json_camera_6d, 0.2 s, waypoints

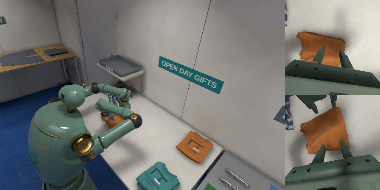R -251 179 1315, 16 53 84, 62 60 -50, 46. L -155 137 1384, -10 71 70, 63 59 -50, 46. Base. Camera 997, 5 -82 -56
{"right": {"position": [-0.251, 0.179, 1.315], "rotation": [0.768, -0.598, 0.228, 0.619, 0.605, -0.501], "gripper": 0.046}, "left": {"position": [-0.155, 0.137, 1.384], "rotation": [0.767, -0.392, 0.507, 0.633, 0.591, -0.500], "gripper": 0.046}, "base": [0.000, 0.000, 0.000]}

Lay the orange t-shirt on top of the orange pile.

{"right": {"position": [-0.221, 0.221, 1.301], "rotation": [0.769, -0.596, 0.230, 0.618, 0.602, -0.506], "gripper": 0.046}, "left": {"position": [-0.127, 0.179, 1.370], "rotation": [0.768, -0.398, 0.502, 0.633, 0.586, -0.506], "gripper": 0.046}, "base": [0.000, 0.000, 0.000]}
